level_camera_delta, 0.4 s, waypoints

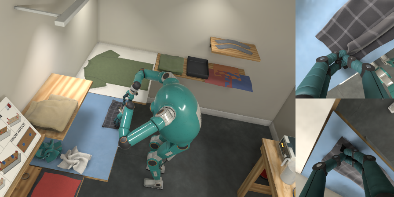R -8 1521 1707, -37 93 5, 55 26 -79, 0, tips 0 -6 143, 12 6 145, -12 6 146. L -53 1518 1443, -37 93 6, 75 26 60, 0, tips 0 3 144, 12 -4 147, -12 4 143. Base. Camera 2351, 8 64 76, 99 -13 0

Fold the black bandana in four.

R493505501499500497500t500508497i500493497m500493497 L494506501499500497500t500481488i500519490m500509494
